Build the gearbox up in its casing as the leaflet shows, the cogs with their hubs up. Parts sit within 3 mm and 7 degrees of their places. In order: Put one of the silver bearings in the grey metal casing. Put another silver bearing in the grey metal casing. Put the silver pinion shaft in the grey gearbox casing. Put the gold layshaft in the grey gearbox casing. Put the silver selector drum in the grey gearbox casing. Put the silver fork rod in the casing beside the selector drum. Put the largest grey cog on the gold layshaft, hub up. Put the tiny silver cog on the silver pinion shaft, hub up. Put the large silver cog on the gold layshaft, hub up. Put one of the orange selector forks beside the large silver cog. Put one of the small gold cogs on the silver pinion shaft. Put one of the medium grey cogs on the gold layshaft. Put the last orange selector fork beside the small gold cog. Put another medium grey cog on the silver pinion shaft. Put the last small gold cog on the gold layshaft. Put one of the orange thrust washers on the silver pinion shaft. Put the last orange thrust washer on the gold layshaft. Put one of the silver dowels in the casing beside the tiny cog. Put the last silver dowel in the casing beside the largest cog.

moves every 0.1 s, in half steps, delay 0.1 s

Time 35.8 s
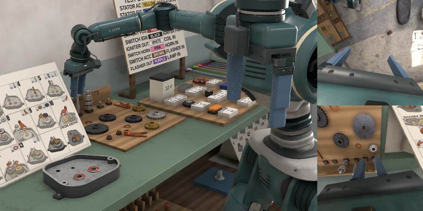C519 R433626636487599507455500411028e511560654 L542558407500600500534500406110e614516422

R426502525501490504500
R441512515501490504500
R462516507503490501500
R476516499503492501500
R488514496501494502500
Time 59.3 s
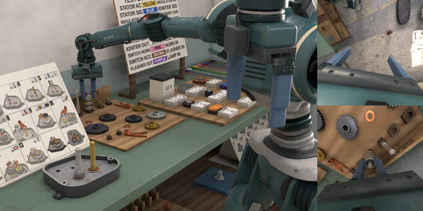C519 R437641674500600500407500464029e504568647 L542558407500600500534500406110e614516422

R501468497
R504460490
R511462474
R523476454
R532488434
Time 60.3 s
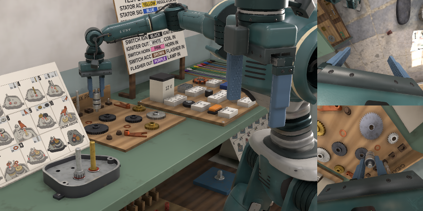C519 R450632647500600501406500465029e521561660 L542558407500600500534500406110e614516422

R539492398
R535494398
R527494395
R517494392
R509496393e450496472
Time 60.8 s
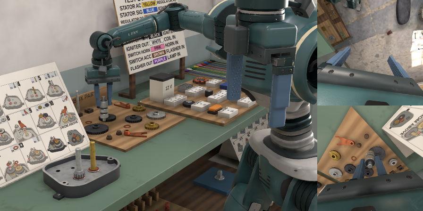C519 R458630622500600500406500465029e521561660 L542558407500600500534500406110e614516422

R500496392e440494462
R489494392
R482494395
R471494395
R465496400
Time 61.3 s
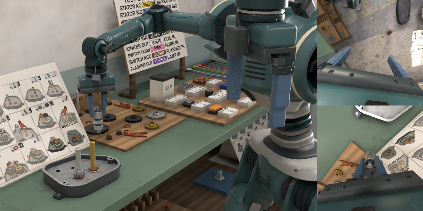C519 R457629593501600501406501465029e505561648 L542558407500600500534500406110e614516422

R458496400
R455496404
R453498404e450500412
R452498405e453496404
R451498410
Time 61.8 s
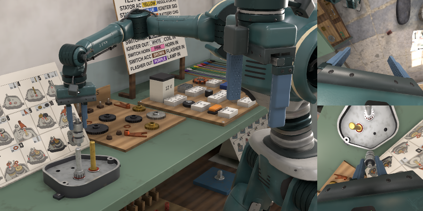C519 R444629564501600501406501465029e488562626 L542558407500600500534500406110e614516422

R454498417
R464508430
R474526450
R484532472
R491528488
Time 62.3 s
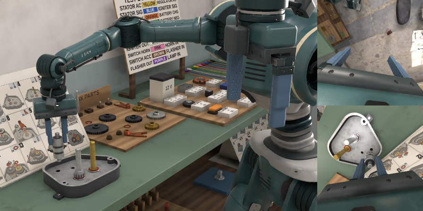C519 R435631546500600501406501465029e481564603 L542558406500600500534500406110e614517422

R497520497
R500514500
R500506500
hold
hold
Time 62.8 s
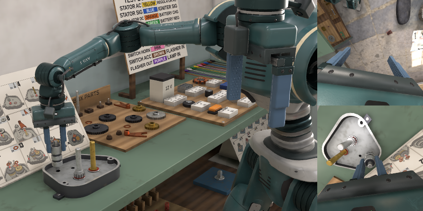C519 R434637544500600501407500465029e481567600 L542558407500600500534500406110e614517422

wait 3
R501500502
R501502502
R501504502
R501504502
R500504500
R500502500
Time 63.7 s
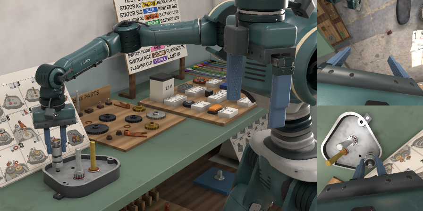C519 R434638545500600501407500465029e481567600 L542558407500600500534500406110e614517422

R500502500
R500502500
R500504500
R500506500
R500506500
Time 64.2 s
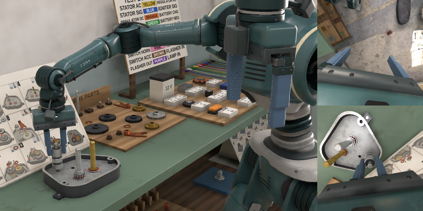C519 R434639545500600501406500465029e481568600 L542558407500600500534500406110e614517422

R500506500
R500506500
R500508500
hold
hold
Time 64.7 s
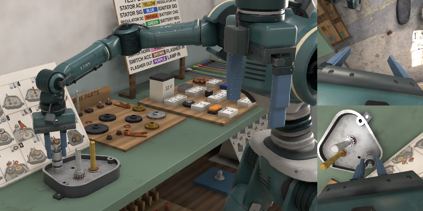C519 R434642545500600501407500464029e481569599 L542558407500600500534500406110e614517422

R502498499
hold
hold
R500500500500500500510
R500500500500500500509
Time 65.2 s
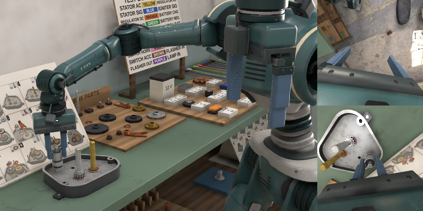C519 R434642545500600501407500464029e481569599 L542558407500600500534500406110e614517422

hold
hold
R500492500
R500476500
R501458502
R502446506
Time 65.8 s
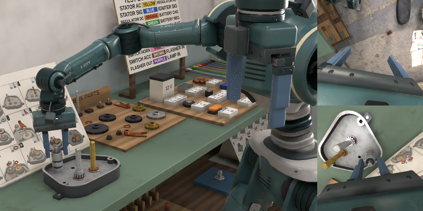C519 R434639545500600501407500464038e481568600 L542558407500600500534500406110e614517422

R507452519
R517470536
R527486558
R537492576
R544494588502500499486
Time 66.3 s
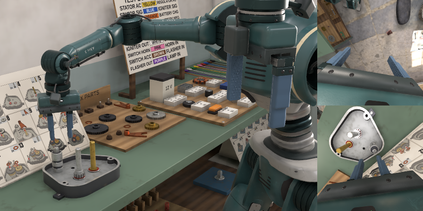C519 R438629552500600500407500464038e483563610 L542558406500600500534500406110e614517422

R547494596
R545494596
R542494600499500498500
R536494602
R530494602e560490575
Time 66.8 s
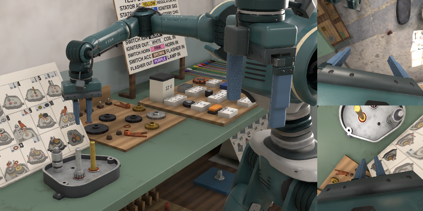C519 R450628578500600501407500465024e494561636 L542558406500600501534500406110e614517422

R520494604
R511494603
R502496607
R491496607
R479496605
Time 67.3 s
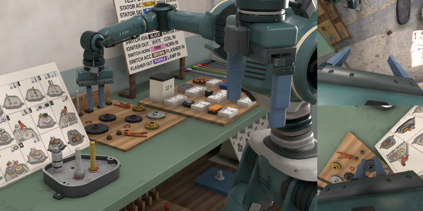C519 R454626606500600500407500464024e511560653 L542558407500600500534500406110e614516422

R472496604
R463498601
R454498596
R448498592501500502500
R446498591
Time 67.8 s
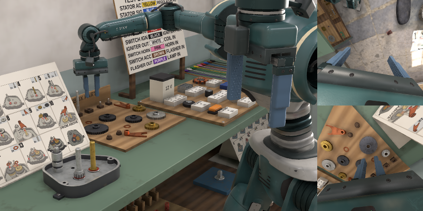C519 R446625634501600500407501464024e516561657 L542558407500600500534500406110e614516422

R444498591e463496476
R445498584e454496465
R450500576
R461508559
R472520539
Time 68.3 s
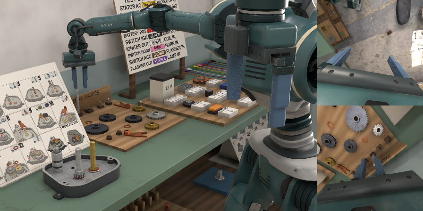C519 R433625655500600500407500464024e506561649 L542558407500600500534500406110e614516422

R486538519
R496542506
R498534501
R497522499
R497514499
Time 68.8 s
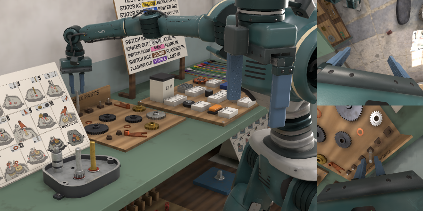C519 R429633663500600500407500464024e500565643 L542558407500600500534500406110e614516422

R500508500500502500500
hold
hold
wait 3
R500500500500500500476
hold
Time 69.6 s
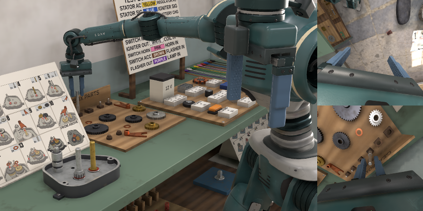C519 R429635663500600500406500465024e499566642 L542558407500600500534500406110e614516422

hold
hold
hold
hold
R500494500
R500482500
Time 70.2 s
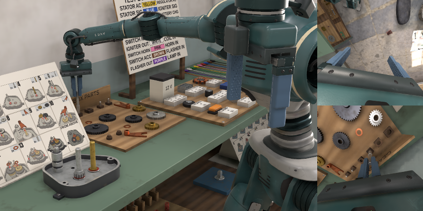C519 R429635663500600500406500465009e499566642 L542558407500600500534500406110e614516422

R502468495
R504460490
R510464472
R519478451
R528488429
